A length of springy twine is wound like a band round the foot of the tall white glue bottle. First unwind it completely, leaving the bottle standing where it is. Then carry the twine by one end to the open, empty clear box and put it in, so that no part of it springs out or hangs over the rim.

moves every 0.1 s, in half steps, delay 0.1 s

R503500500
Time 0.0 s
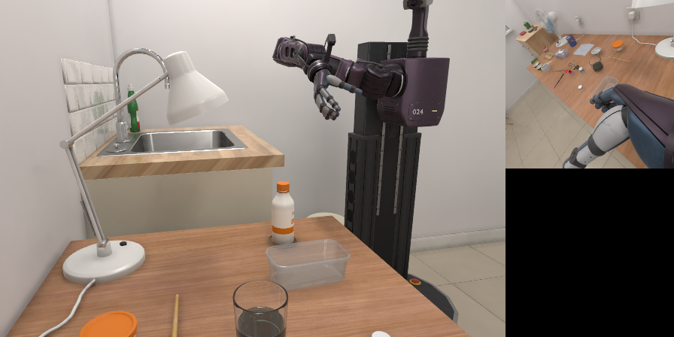C514 R554512467573548451432540438081t513490603i518589604m503590605r489590602l476588586e528476570

Rm500499500
Ri498500500m500484499r500491501l500498501
Ri496500500m500463488r500464495l502480506
R503500497i496500500m501453468r502447473l505455497
Ri497500500m502466463r502458456l506449473
Rr502481463l503469461
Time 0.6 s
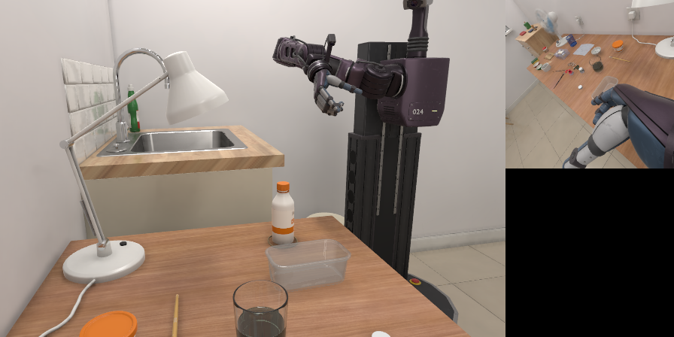C514 R554512467573548451432540438064t513490603i514589604m504544583r490542586l480552589e528476570

Rl502491469
Rm500499495l500500489
Rt500501500i500499500m500500496r500501496l501500496
R483516497504500507500t500508501i500491500r500501497
R449540492508502517500t500512496i500486493
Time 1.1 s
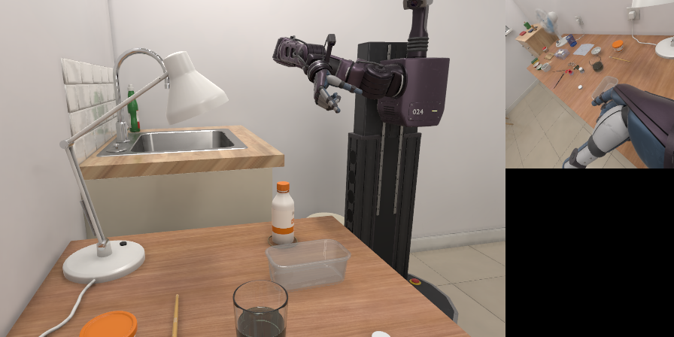C514 R554513467573548451432540438059t513491603i513587604m505536563r491533557l482532551e528476570

R427558489510504523500t500514490i500485487
R423564487510504526500t500512487i500489488
R423566490510504526500t500511490i500490494
R422566493512504527500t501511495i501490498
R429568503513506529500t501510498i501492500
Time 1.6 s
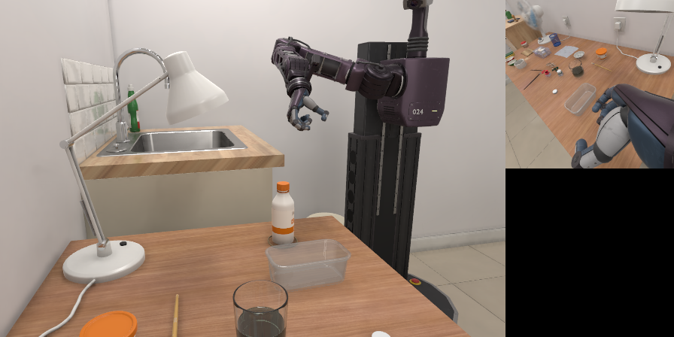C514 R534529465560566455423530443027t513511591i513565592m505537563r492534556l482532551e526477565

R436572516512506530500t501504500i501495500
R445576532512506530500t500501500i501496500
R452578542513504532500i500498500
R460582545513504532500t500502500
R467584541512504527500t500504500
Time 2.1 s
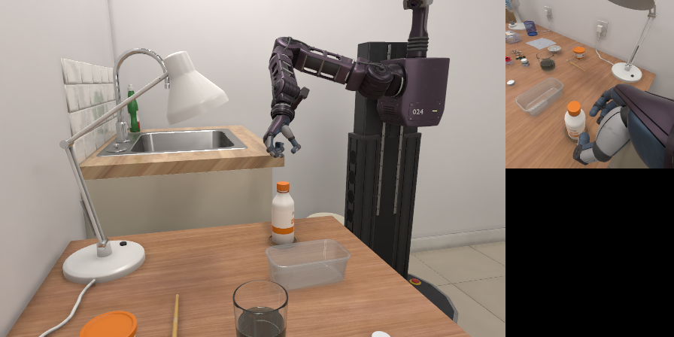C514 R517549472538584461415514449017t514517591i514557592m505537563r492534556l482532551e525478561

R475590529510504523500t500502499i500497499
R485594514509504519500t501508497i502491496m500500498r500500498l500500498
R496592501506502516500t500502499i500497499m500500499r500500499l500500499
R503588494504502513500t501508498i501495498m500500498r500500498l500501498
R506580492502502509500t500498501i499505502m500500501r500500501l500500501
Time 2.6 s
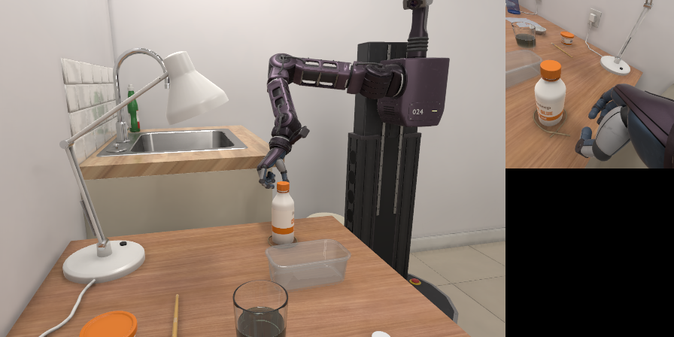C514 R512574477522592467413503452008t514524589i515552590m505536561r492534554l482532549e522491558

R503574492504502507500i499505502l500500501
R502550493503500506500
R503522497t500498501
hold
hold
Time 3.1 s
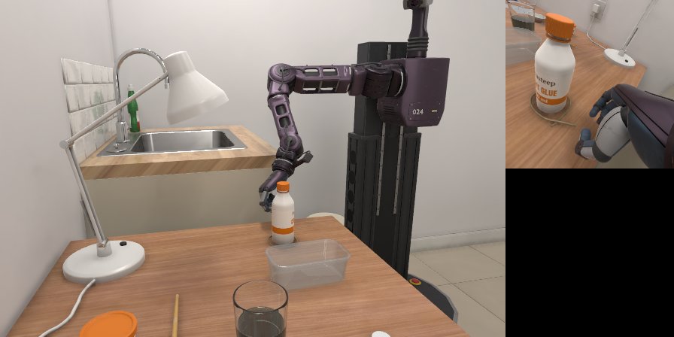C514 R512587475517593468412500452012t514522590i514557591m505536562r492534555l482533550e521500549

hold
R505518482
R510536464
R511542459
R508538468
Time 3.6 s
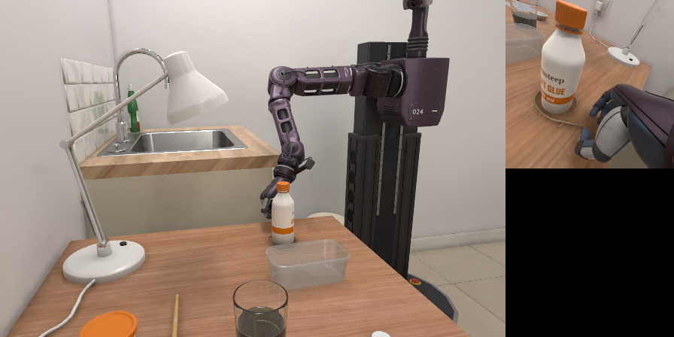C514 R513592471517593468412500452012t515522590i514557592m505536562r492534555l482533550e521502544

R506532483
R505526493
R503514500
hold
R501502501
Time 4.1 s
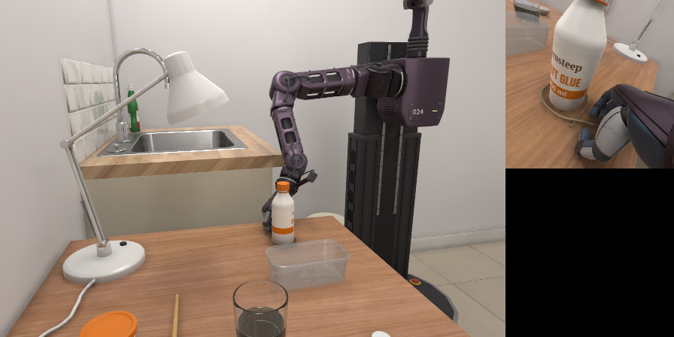C514 R514598468517593468412500452012t515522590i514557591m505536562r492534555l482533550e522506535

hold
Rt499500501
Rt499505501i500496501
hold
Ri501495500
Rt500502500i501495500
Ri501495500
Rt499497500i500495500
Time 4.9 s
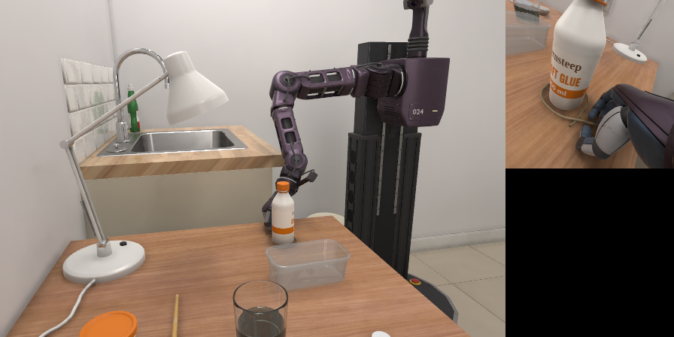C514 R514598468517593468412500452005t515526591i515551592m505536562r492534555l482533550e522506535

Ri500495500
Ri500495500
Ri500496500
Rt499502500i500499499
Rt500505499i501497498m500500498r500500498l500500498
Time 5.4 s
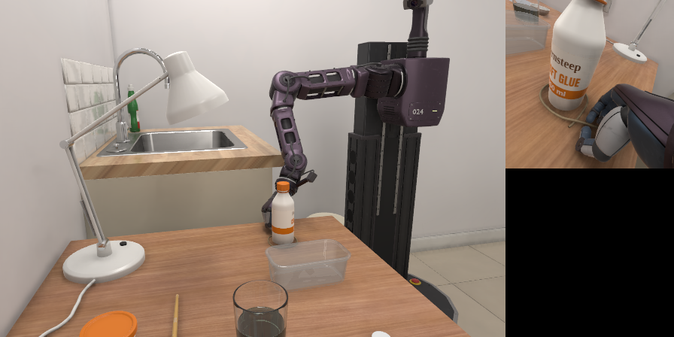C514 R514598468517593468412500452003t515525590i516544591m505536562r492534555l482533550e522506535

Rm500500497l501500498
R504494502t500504499r500500497l501500498
R507482505t500503500i500498500m500500497l501500498
R515468508r500500498
R528458515m500500497r500500498l500500498
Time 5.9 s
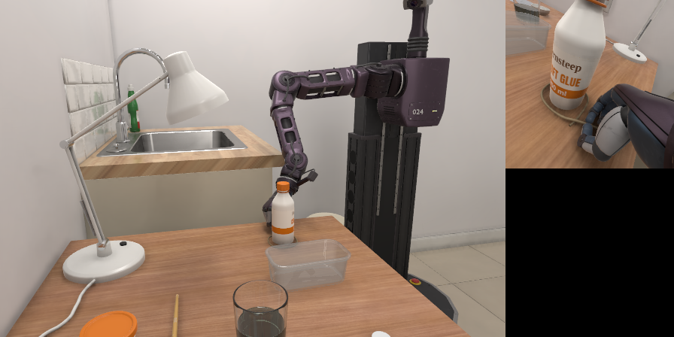C514 R515597468517593468412500452000t515529589i517542590m505536559r492533552l483533548e522505537

R543452517497500500500r500501499l500501499
R559450516494500500500i500498499m500501500r500501499
R571448500493500498500m500500501
R573444476492500497500t500503499i501497499
R564444452492500497500
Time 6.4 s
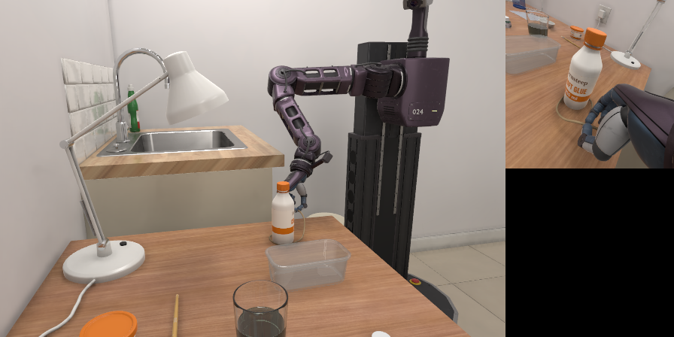C514 R527585471517592465412499453000t515529590i516542591m505537557r492534551l482534546e521502545

R555444436490500498500t500504499i501496498m500501499r500501499l500500499
R540440428490500498500
R524436423492500497500
R507432425492500497500i499497499
R491428429490500498500i499497498
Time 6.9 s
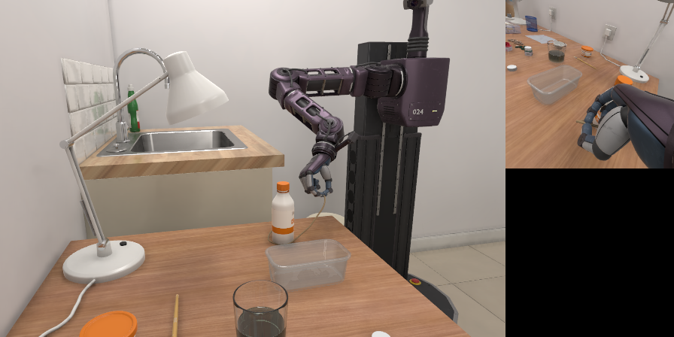C514 R539569455519589458412497453000t515530591i517541591m505538556r492535550l482534545e522503538

R480424437490500498500
R474418445493500498500m500499501r500500501l500500501
R469414452493502498500
R466414458493502498500
R462414465494500500500
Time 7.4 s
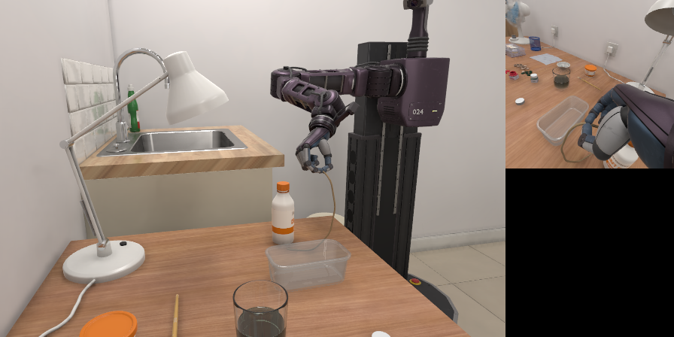C514 R533549439521585452411496454000t515530591i516542591m505537557r492535550l482534546e523502534

R461416473
R464418479
R467422482
R475444488
R487472495
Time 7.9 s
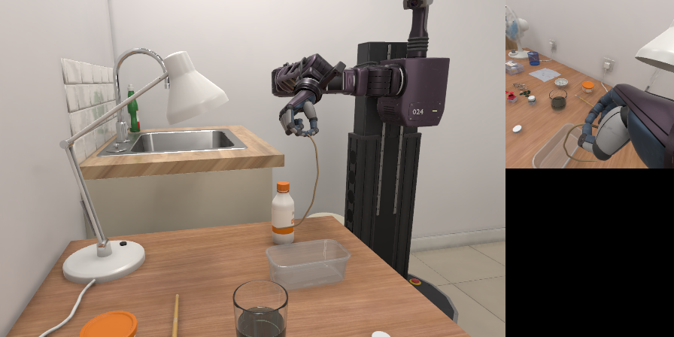C514 R523527431521584450412495454000t515530591i516542591m505536557r492535551l482534546e523501531

R499492499
hold
hold
hold
hold
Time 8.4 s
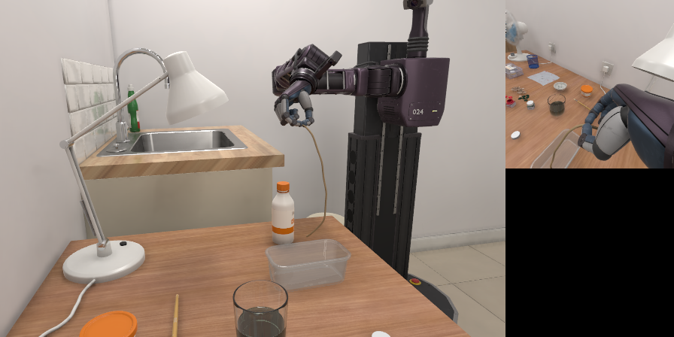C514 R521524430521584450411495454000t515530591i516542591m505536557r492535551l482534546e524501530

hold
R504498502
hold
R503498500
hold
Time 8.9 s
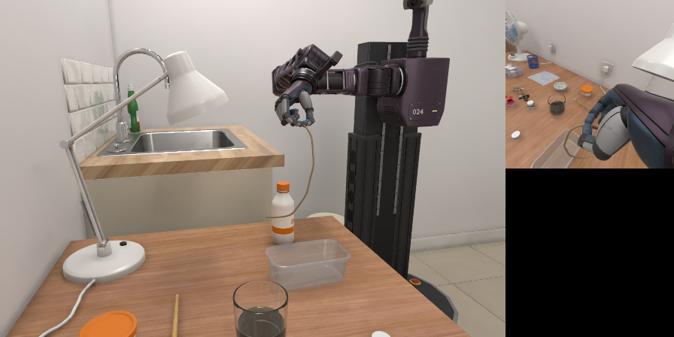C514 R522524430521584450411495454000t515530591i516542591m505536557r492535551l482534546e524501530

hold
hold
hold
hold
hold
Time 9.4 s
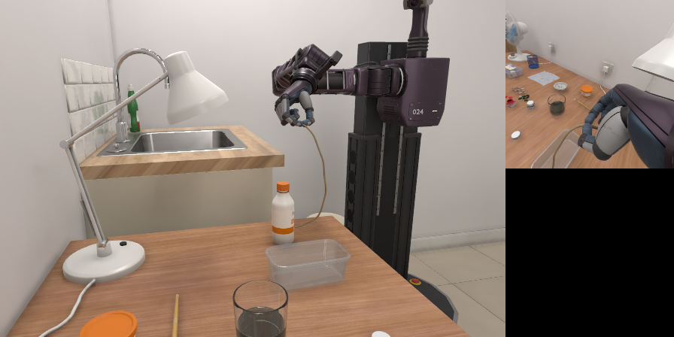C514 R522524430521584450411495454000t515530591i516542591m505536557r492535551l482534546e524501530

hold
hold
hold
hold
hold
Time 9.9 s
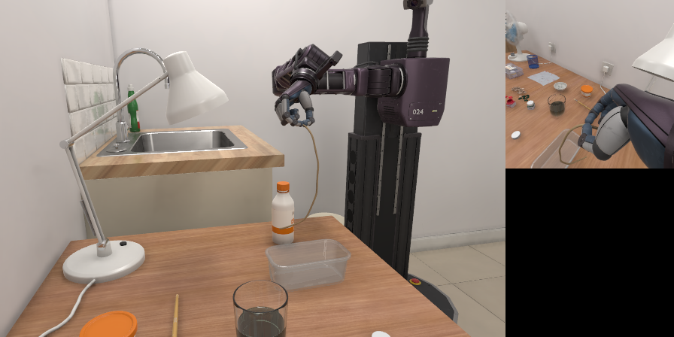C514 R522524430521584450411495454000t515530591i516542591m505536557r492535551l482534546e524501530

hold
hold
hold
hold
hold
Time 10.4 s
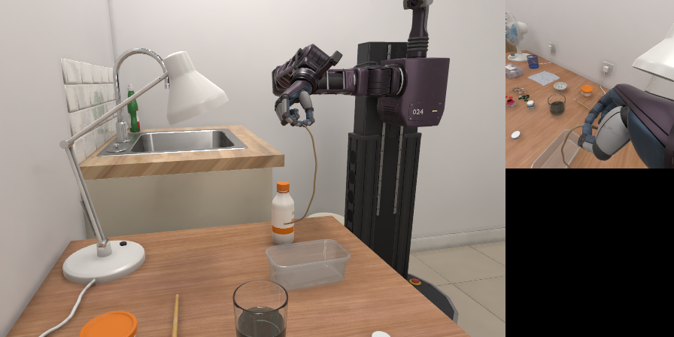C514 R522524430521584450411495454000t515530591i516542591m505536557r492535551l482534546e524501530

hold
hold
hold
hold
hold
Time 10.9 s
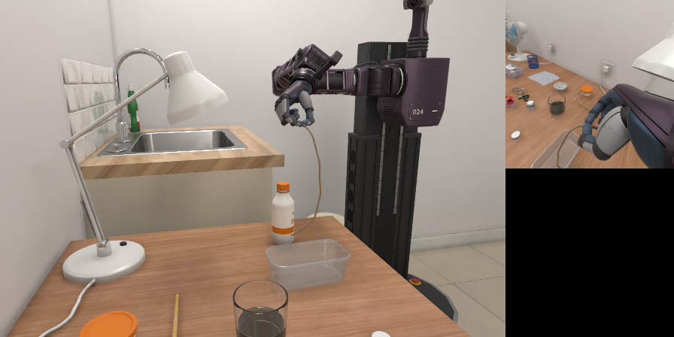C514 R522524430521584450411495454000t515530591i516542591m505536557r492535551l482534546e524501530

hold
hold
hold
hold
hold
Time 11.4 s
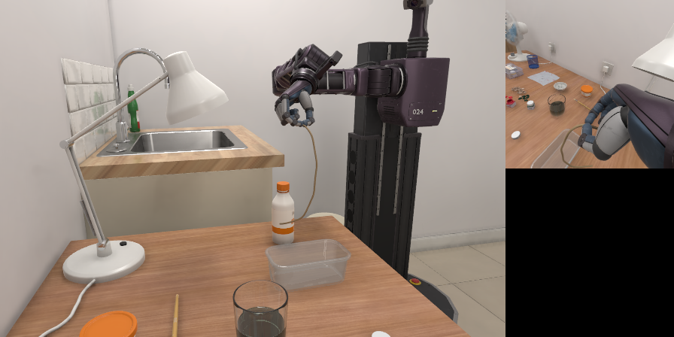C514 R522524430521584450411495454000t515530591i516542591m505536557r492535551l482534546e524501530

hold
hold
hold
hold
hold
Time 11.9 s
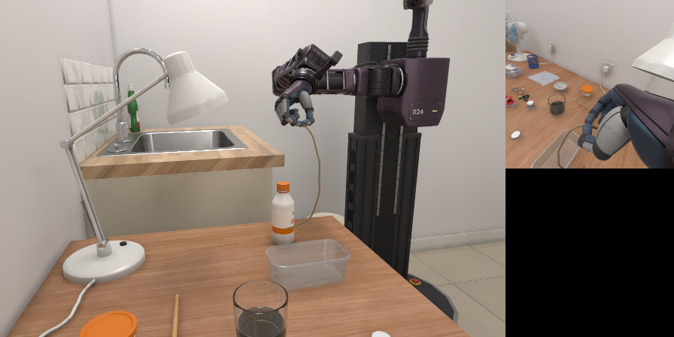C514 R522524430521584450411495454000t515530591i516542591m505536557r492535551l482534546e524501530

hold
hold
hold
hold
hold
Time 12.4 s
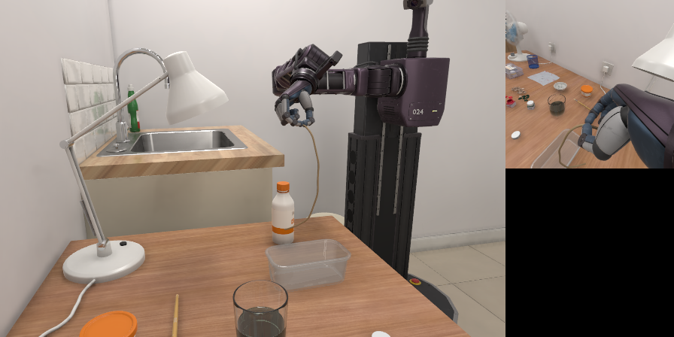C514 R522524430521584450411495454000t515530591i516542591m505536557r492535551l482534546e524501530

hold
hold
hold
hold
hold
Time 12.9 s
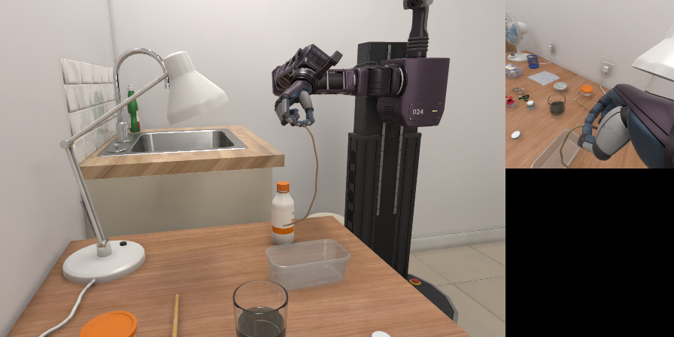C514 R522524430521584450411495454000t515530591i516542591m505536557r492535551l482534546e524501530

hold
hold
hold
hold
hold
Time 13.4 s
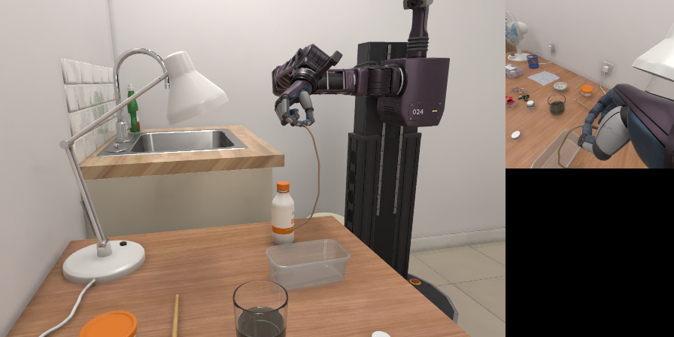C514 R522524430521584450411495454000t515530591i516542591m505536557r492535551l482534546e524501530

hold
hold
hold
hold
hold
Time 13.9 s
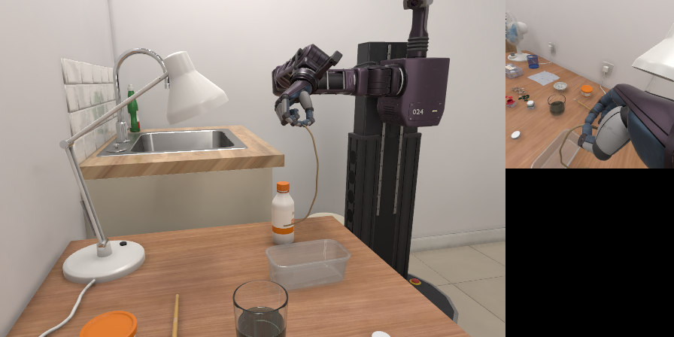C514 R522524430521584450411495454000t515530591i516542591m505536557r492535551l482534546e524501530

hold
hold
hold
hold
hold
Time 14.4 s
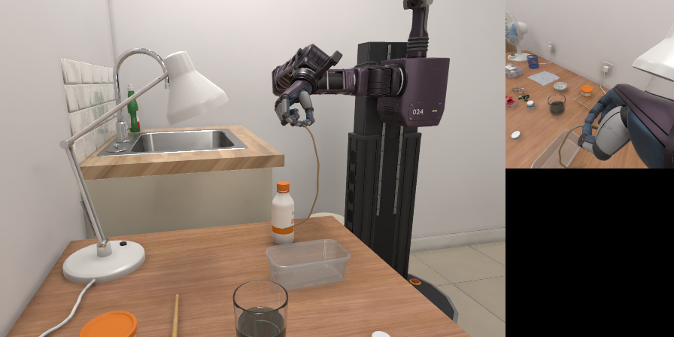C514 R522524430521584450411495454000t515530591i516542591m505536557r492535551l482534546e524501530

hold
hold
hold
hold
hold
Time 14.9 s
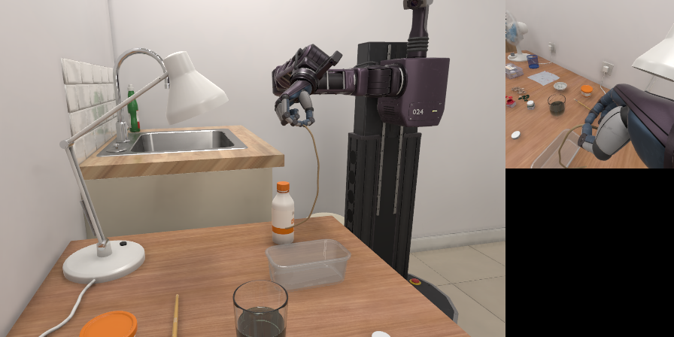C514 R522524430521584450411495454000t515530591i516542591m505536557r492535551l482534546e524501530

hold
hold
hold
hold
hold
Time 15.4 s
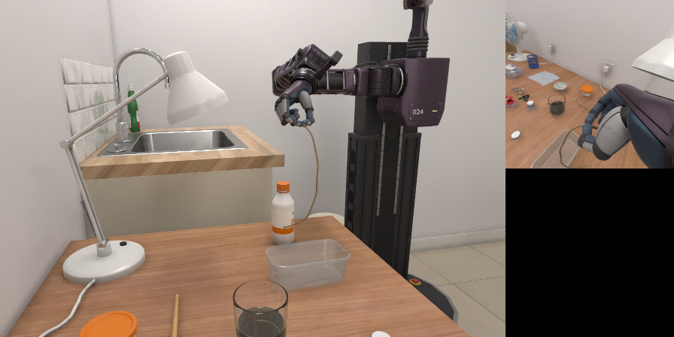C514 R522524430521584450411495454000t515530591i516542591m505536557r492535551l482534546e524501530

hold
hold
hold
hold
hold
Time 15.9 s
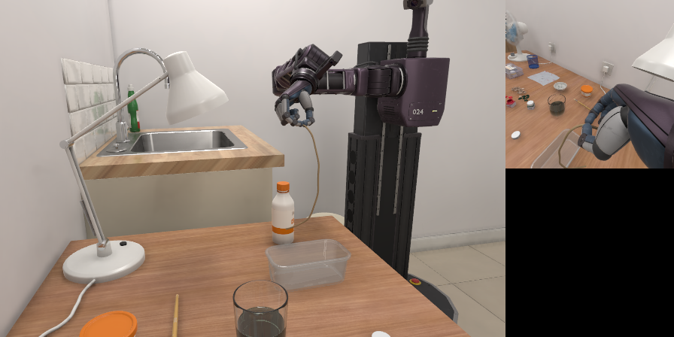C514 R522524430521584450411495454000t515530591i516542591m505536557r492535551l482534546e524501530

hold
hold
hold
hold
hold
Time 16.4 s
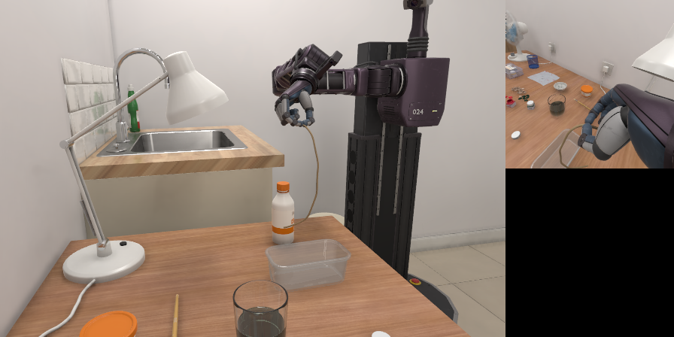C514 R522524430521584450411495454000t515530591i516542591m505536557r492535551l482534546e524501530

hold
hold
hold
hold
hold
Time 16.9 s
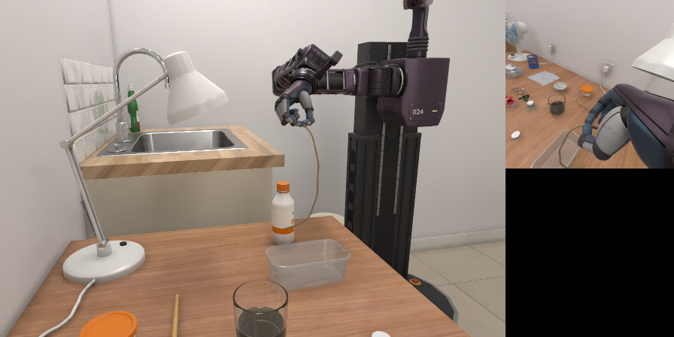C514 R522524430521584450411495454000t515530591i516542591m505536557r492535551l482534546e524501530

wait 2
R503498494
R505498485
R507498472
R509496459
R512494445
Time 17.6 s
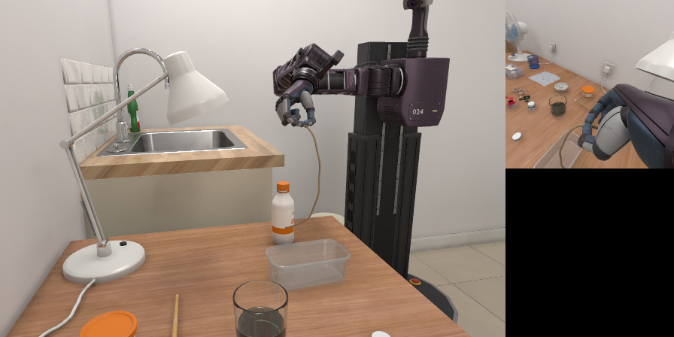C514 R522524427521584450411495454000t515530591i516542591m505536557r492535551l482534546e525501527

R512494437
R512494437
R512498442
R510520452
R507544463i501496498
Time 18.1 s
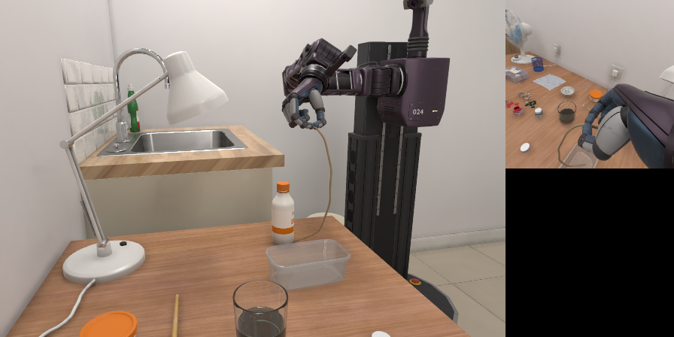C514 R525523412521584450412495454000t515530591i516542591m505536557r492535551l482534546e531501511

R505564479t500505498m500501499r500500499l500500499
R502572493i501495497
R494574511t500504498i500496498
R485574525i500497498
R480574532m500500501
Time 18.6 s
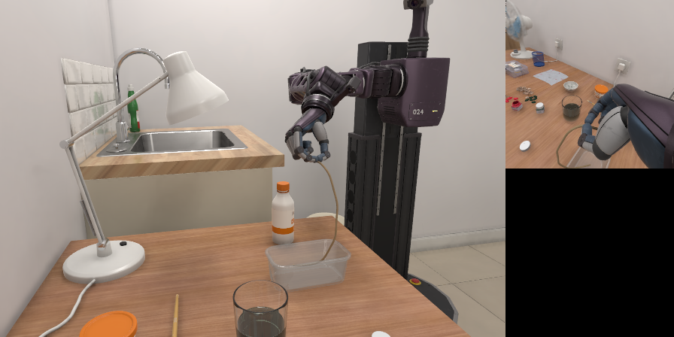C514 R525539407521584450411495454000t515530591i516541591m505537556r492535550l482534545e534506508

R479572533501500501500r500500501l501500501
R482566522508498512500
R487558509515496519500e509508486
R494550497520494525500
R496544493522494529500
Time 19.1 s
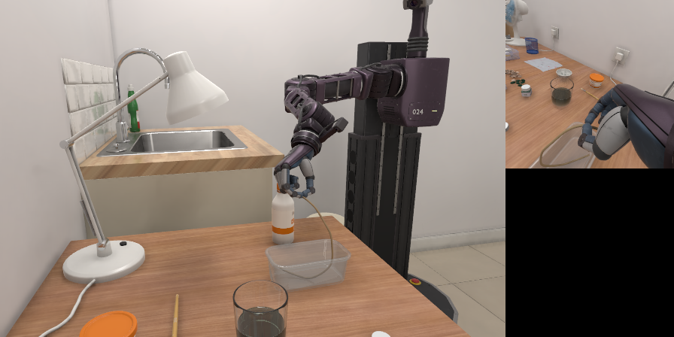C514 R519558413516588455413491452000t515530591i516542591m505537557r492535551l482534546e532509511

R498542491522494529500
R499542493522494529500
R503546492522494529500i501496498
R506550492522494529500t500505498r500500499l500500499
R507554490520494528500i501495497m500500499
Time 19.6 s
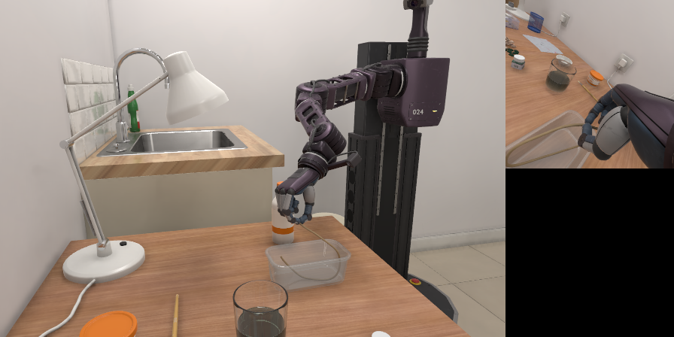C514 R518570411494596474420480444000t515530591i516542591m505537557r492535551l482534546e539514502

R509552492520494528500r499500498
R507550496516496523500t500504498i500496497r499500499
R506544497511498515500i501497498
R503536500504498507500i501497498m500500501r500500501
R503528503l500500501
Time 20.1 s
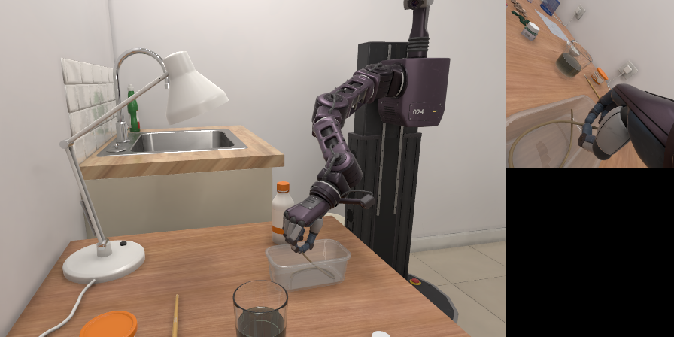C514 R518584409475596488427473437000t515530591i516542591m506537556r491535549l482534545e551522493

R501514504
R501502501500500500500
hold
R503498503
R503498503
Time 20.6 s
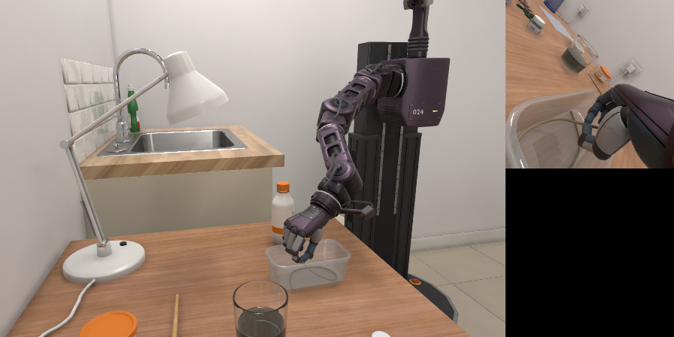C514 R519588409474596489428473436000t515530591i517542591m505537557r491535550l482534546e553525492

hold
hold
hold
R501496501
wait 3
Rt499501499i499499499m500499501r500500501
R501494504t499492503i498511502m500499503r500500502l500500501
R501490504t498484503i496524502m500500505l501499503
R501486501t498481501i497523501m500500502r500500502l501499503
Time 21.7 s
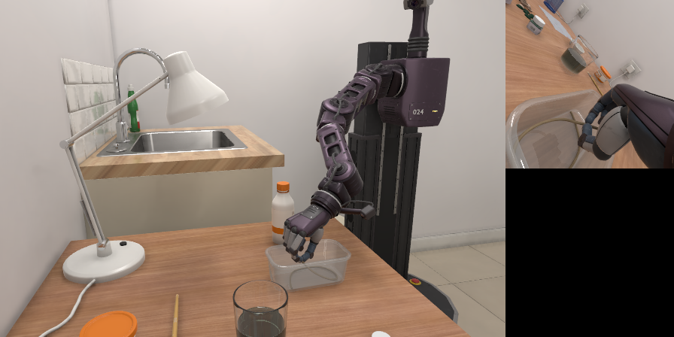C514 R519588409474596489428473436000t515528591i516544592m506536558r491535551l482534546e553524492

R501480501t499486500i498518499m500500503
R503470503t499492499r500500502l500500502
R503450506499500499500t500497499e473466512
R502434511496500496500
R505430528486498488500r500499501
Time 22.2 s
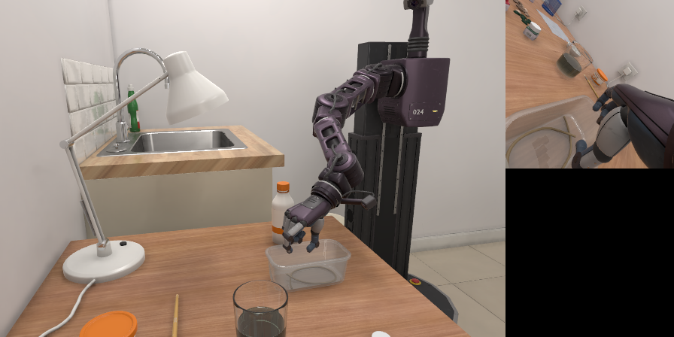C514 R519581409474596488428473436032t513509593i513570592m506536562r492535554l482533550e549520494

R510436546477494481500
R511442556471494478500
R512446557471494475500
R513448556471494475500
R513448556471492475500
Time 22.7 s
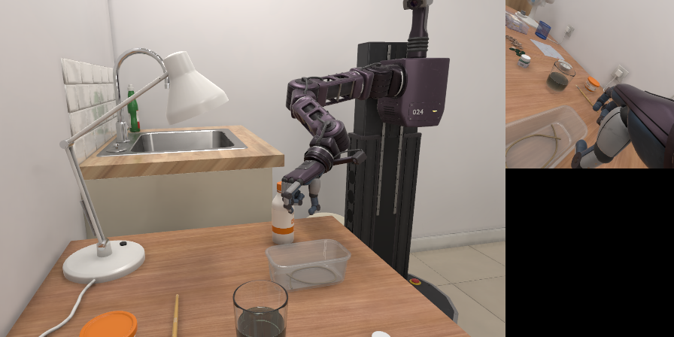C514 R521565420490594469426472439032t513509592i513571592m506536563r492534555l482533550e532510512

R513448556471492475500
R512454551474494478500
R509472533484496485500
R505490512
hold
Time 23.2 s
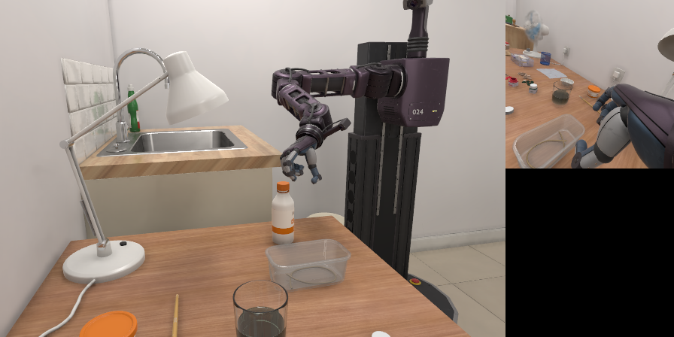C514 R524553432509585448424472442032t513509592i513571592m506536563r492534555l482533550e523503531

hold
hold
hold
hold
hold
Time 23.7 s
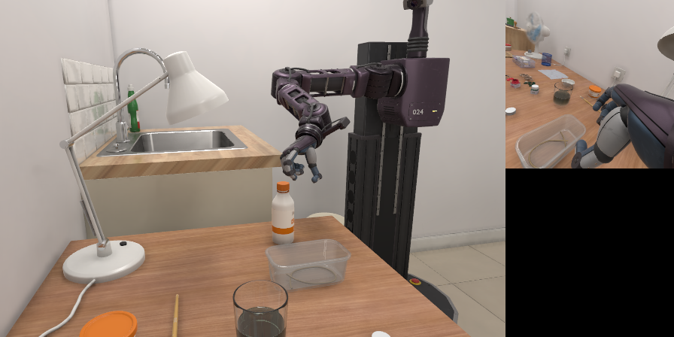C514 R524553432510585448424473442032t513509592i513571592m506536563r492534555l482533550e523503532

hold
hold
hold
hold
hold
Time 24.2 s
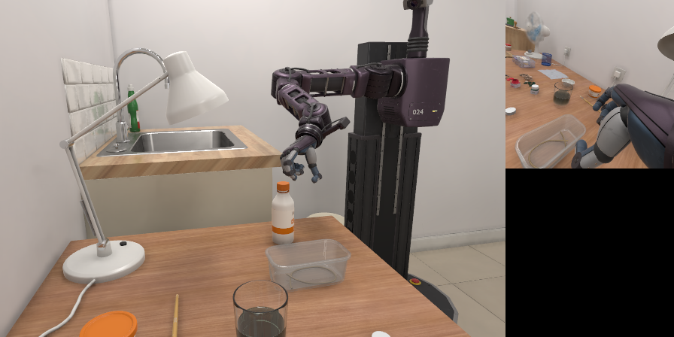C514 R524553432510585448424473442032t513509592i513571592m506536563r492534555l482533550e523503532

done
